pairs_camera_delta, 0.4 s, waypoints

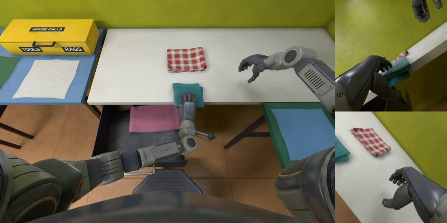R 374 -176 728, -1 44 90, -34 -84 41, 56, tips 15 11 125, 21 82 125, 4 82 125, -13 83 122, -27 85 110. L 112 -36 768, 6 -32 95, -6 94 32, 73, tips 15 -3 124, 21 -90 125, 4 -90 125, -12 -91 122, -27 -92 108. Base. Head 0 62. Camera 1444, 0 -47 -88

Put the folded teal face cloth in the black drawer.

R: position x=+0 y=+0 z=+0 grip=-1 thumb thumb_x=+0 thumb_y=+0 thumb_z=+0 index index_x=+0 index_y=+0 index_z=+0 middle middle_x=+0 middle_y=+0 middle_z=+0 ring ring_x=+0 ring_y=-1 ring_z=+0 little little_x=+0 little_y=+0 little_z=+0 | L: position x=-1 y=-8 z=+16 rotation rx=-1.5 ry=-0.2 rz=+0.0 grip=+1 thumb thumb_x=+0 thumb_y=+0 thumb_z=+0 index index_x=+0 index_y=+0 index_z=+0 middle middle_x=+0 middle_y=+0 middle_z=+0 ring ring_x=+0 ring_y=+0 ring_z=+0 little little_x=+0 little_y=+0 little_z=+0 | base forward=+0 left=+0 turn_left=+0.0 | head pan=+0.0 tilt=-0.1
